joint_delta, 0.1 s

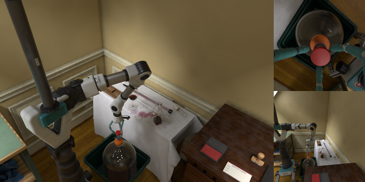R joints 72 124 -139 122 -127 30 98, -17 -458 661, -1 0 -100, -11 99 0, 54, tips 0 -32 199, 30 17 199, -29 16 199. Torso joints 336. Base. Camera -787 329 1992, 47 -61 -64, -79 -62 2

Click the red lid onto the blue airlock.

R498501502501501500499501t500499500i500500500m499500500 B500500500
